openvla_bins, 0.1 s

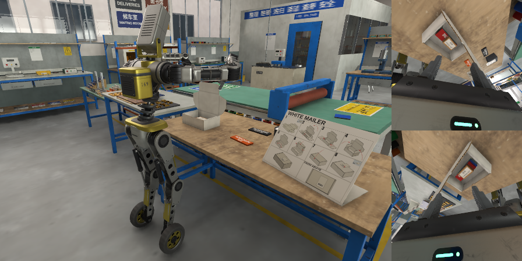R 175 -328 1588, -32 68 66, -5 68 -73, 70. L -21 -406 1803, 34 94 -7, 91 -35 -22, 69. Base. Camera 576, -1 -94 -35

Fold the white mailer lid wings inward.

126 120 142 132 128 131 162 143 126 123 126 129 126 161 128 128 128
